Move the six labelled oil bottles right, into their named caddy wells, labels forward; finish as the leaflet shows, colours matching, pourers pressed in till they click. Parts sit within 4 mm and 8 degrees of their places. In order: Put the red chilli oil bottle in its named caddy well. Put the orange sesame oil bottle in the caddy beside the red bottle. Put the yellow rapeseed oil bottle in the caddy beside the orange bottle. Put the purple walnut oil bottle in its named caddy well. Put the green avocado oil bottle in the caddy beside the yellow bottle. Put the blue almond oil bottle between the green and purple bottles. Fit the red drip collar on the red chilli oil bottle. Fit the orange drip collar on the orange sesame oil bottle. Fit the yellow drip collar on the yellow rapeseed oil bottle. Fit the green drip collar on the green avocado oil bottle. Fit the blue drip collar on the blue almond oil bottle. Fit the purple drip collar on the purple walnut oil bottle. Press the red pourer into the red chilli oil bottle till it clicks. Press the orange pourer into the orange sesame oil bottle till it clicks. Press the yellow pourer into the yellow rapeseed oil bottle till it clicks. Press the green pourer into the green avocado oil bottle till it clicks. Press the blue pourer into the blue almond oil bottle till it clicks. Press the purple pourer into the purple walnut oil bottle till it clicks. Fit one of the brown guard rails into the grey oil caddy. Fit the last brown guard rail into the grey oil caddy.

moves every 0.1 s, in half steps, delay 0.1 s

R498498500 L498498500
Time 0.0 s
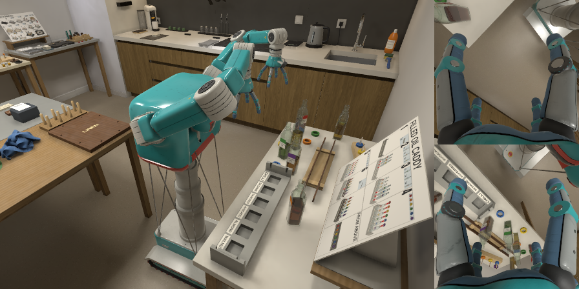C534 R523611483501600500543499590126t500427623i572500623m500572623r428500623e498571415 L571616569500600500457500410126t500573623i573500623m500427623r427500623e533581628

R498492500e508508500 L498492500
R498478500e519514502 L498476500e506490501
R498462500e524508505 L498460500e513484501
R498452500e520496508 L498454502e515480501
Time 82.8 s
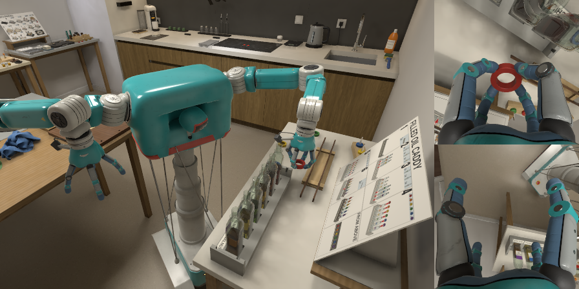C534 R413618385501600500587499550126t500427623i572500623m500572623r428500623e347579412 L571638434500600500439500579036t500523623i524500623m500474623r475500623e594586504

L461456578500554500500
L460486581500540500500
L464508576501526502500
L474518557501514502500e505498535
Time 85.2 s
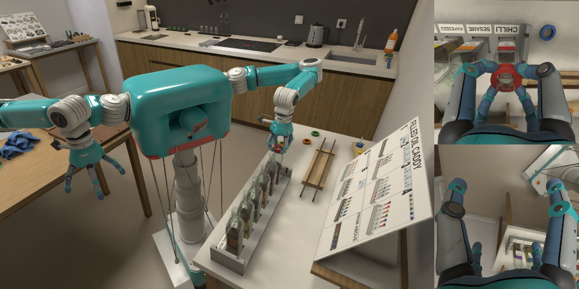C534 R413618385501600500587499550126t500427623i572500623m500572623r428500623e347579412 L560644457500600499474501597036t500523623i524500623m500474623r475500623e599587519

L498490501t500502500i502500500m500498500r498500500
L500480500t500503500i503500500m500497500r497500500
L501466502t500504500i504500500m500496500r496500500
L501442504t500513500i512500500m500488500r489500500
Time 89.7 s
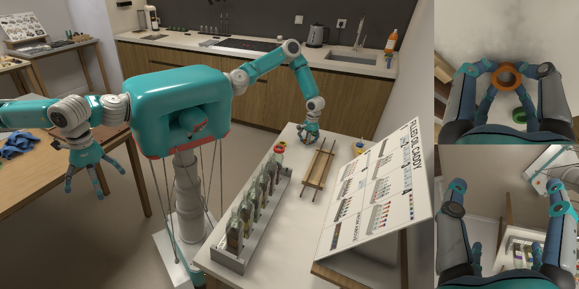C534 R413618385501600500587499550126t500427623i572500623m500572623r428500623e347579412 L620689538500600500404500528038t500525623i525500624m500474624r474500624e586581571

L497468500t500488496i485500493m500516493r517500493
L490440490500502500500t500489496
L481416477500506500500r515500494
L465404457500512500500
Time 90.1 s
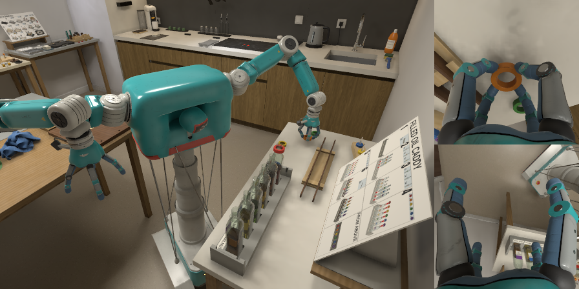C534 R413618385501600500587499550126t500427623i572500623m500572623r428500623e347579412 L618678536500600500405500530036t500524623i524500623m500475623r475500623e581576576

L450402435500520500500e472484526
L440410423500526500500
L435420417500532500500
L432428413501534502500
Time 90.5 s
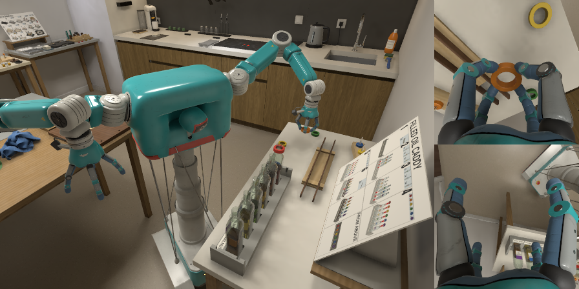C534 R413618385501600500587499550126t500427623i572500623m500572623r428500623e347579412 L606658520500600500412501547036t500524623i524500623m500475623r475500623e578573579

L432434411501536502500
L431438409500536500500
L430442410500536500500
L429444406500536500500
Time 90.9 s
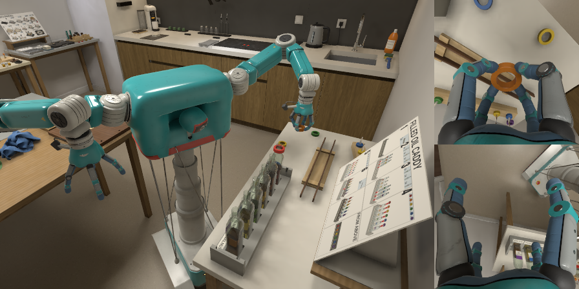C534 R413618385501600500587499550126t500427623i572500623m500572623r428500623e347579412 L591645500501600500428500569036t500524623i524500623m500475623r475500623e585576570

L430446405498536501500
L429452403498536501500e548516391
L428456402500536500500e542512378
L426462400500536500500e531508367
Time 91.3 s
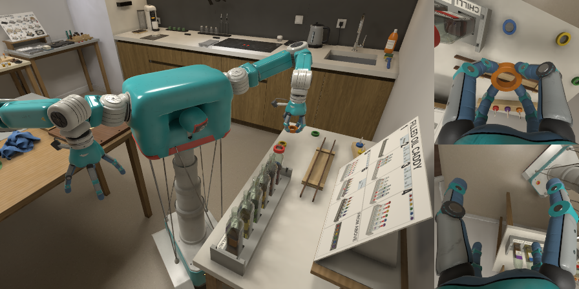C534 R413618385501600500587499550126t500427623i572500623m500572623r428500623e346579412 L575635478500600500449500586036t500524623i524500623m500475623r475500623e596580548

L427470397501534502500e517506360
L427482392500530500500e502508354
L427496392500524500500e489512357
L435508401498518501500e479514376
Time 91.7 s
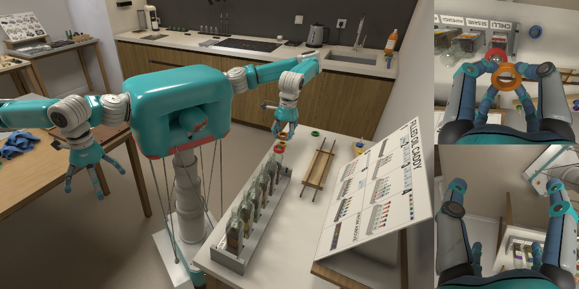C534 R413618385501600500587499550126t500427623i572500623m500572623r428500623e346579412 L559631455500600501470499595036t500524623i524500623m500475623r475500623e597582516

L446514415497510500500
L463512442
L478506466500502500500
L490502485
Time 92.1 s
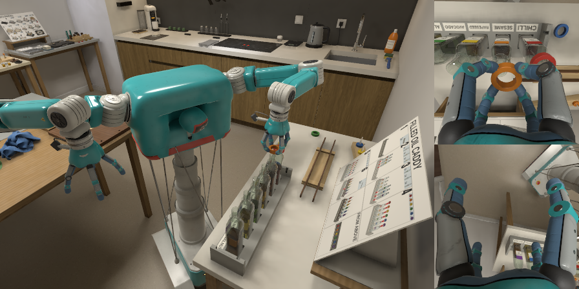C534 R413618385501600500587499550126t500427623i572500623m500572623r428500623e347579412 L551634441500600501474499597036t500524623i524500623m500475623r475500623e592584500

hold
L500498500497500500500
hold
hold
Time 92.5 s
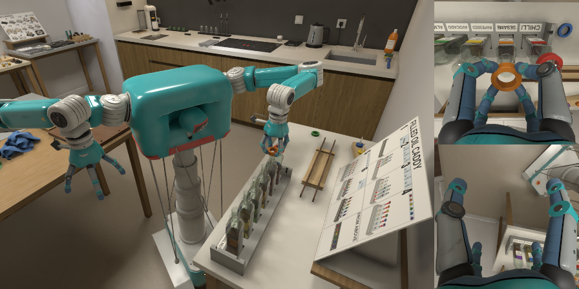C534 R413618385501600500587499550126t500427623i572500623m500572623r428500623e347579412 L550634440500600500475500597036t500524623i524500623m500475623r475500623e592584499

hold
hold
L498500504
L498502504
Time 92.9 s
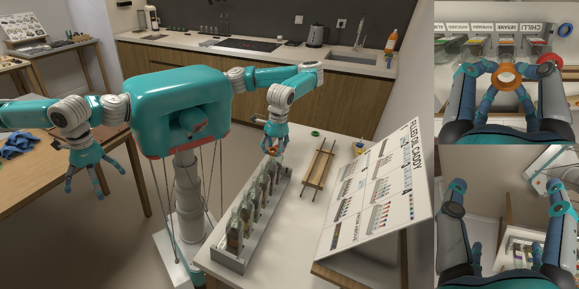C534 R413618385501600500587499550126t500427623i572500623m500572623r428500623e347579412 L550634440500600500475500597036t500524623i524500623m500475623r475500623e592584499

L497506503
L498510501
L498518501
L498524501
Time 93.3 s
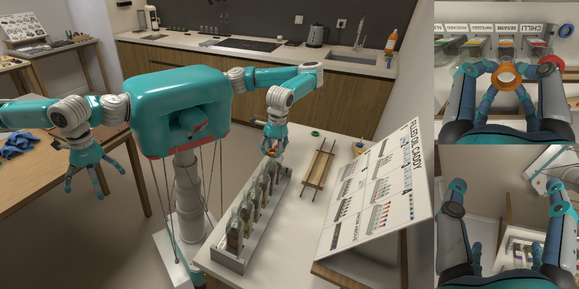C534 R413618385501600500587499550126t500427623i572500623m500572623r428500623e347579412 L550637440500600500475500597036t500524623i524500623m500475623r475500623e592586499

L498526501
L500524503
L500520503
L500512503
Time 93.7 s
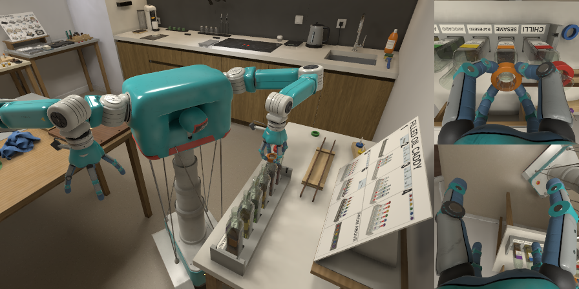C534 R413618385501600500587499550126t500427623i572500623m500572623r428500623e347579412 L550643440500600500475500597036t500524623i524500623m500475623r475500623e593589499

L498504501
L498500501
hold
hold
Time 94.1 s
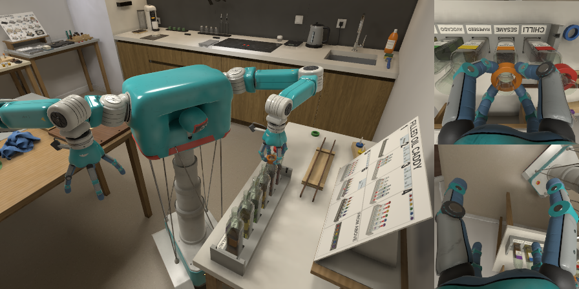C534 R413618385501600500587499550126t500427623i572500623m500572623r428500623e347579412 L550644440500600500475500597036t500524623i524500623m500475623r475500623e593589499

L498496501t500495499i493500498m500507498r508500498
L498494501t500501500i499500500m500501500r501500500
L498492501t500501500i501500500m500499500r499500500
L500490503t500503500i503500500m500497500r497500500
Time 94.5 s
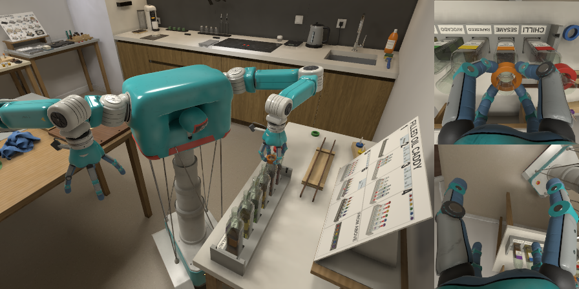C534 R413618385501600500587499550126t500427623i572500623m500572623r428500623e347579412 L550643440500600500475500597039t500526623i526500623m500474623r474500624e593589499

L501480502t500503500i504500500m500496500r496500500
L500468500t500508500i508500500m500492500r492500500
L500444503t500515500i515500500m500485500r485500500
L503424510m500487500
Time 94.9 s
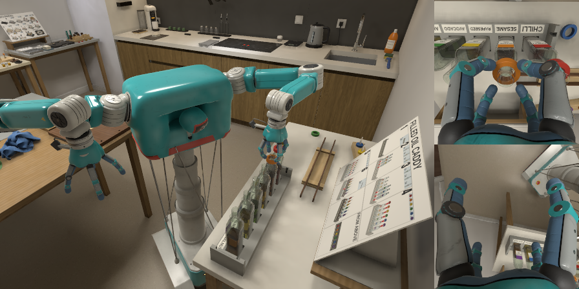C534 R413618385501600500587499550126t500427623i572500623m500572623r428500623e347579412 L550636441500600500475500597054t500533623i533500623m500466623r467500624e592586499

L514418533500496500500t500509500m500491500e503454536
L525428559502492499500
L537454586502488499500
L545482603504484499500t500501500
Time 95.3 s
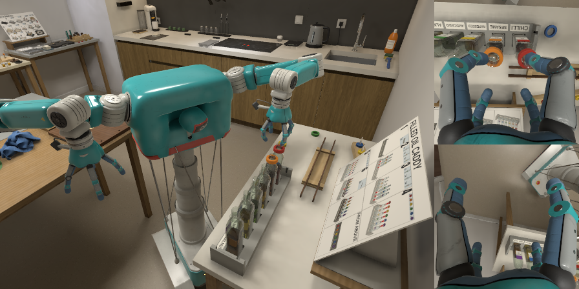C534 R413618385501600500587499550126t500427623i572500623m500572623r428500623e347579412 L555622452501600500469500595071t500542623i542500623m500458623r458500623e595578512

L547512609504478499500i501500500
L544538608504472499500
L542556605504470499500
L539564602504470499500
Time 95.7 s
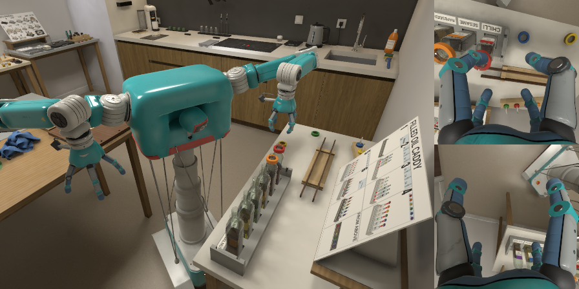C534 R413618385501600500587499550126t500427623i572500623m500572623r428500623e347579412 L565629475501600503452498588072t500543623i542500623m500458623r458500623e597579538

L537570596507470499500
L537576593507470499500
L535580590506470501500
L534580589503470500500
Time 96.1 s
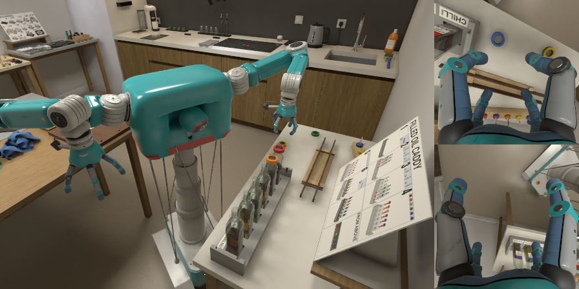C534 R413618385501600500587499550126t500427623i572500623m500572623r428500623e347579412 L574646496500600508433494574072t500543623i542500623m500458623r458500623e591579561

L532580590504470499500
L531580591506470501500
L529580590504474502500
L529580590503480500500e472490533
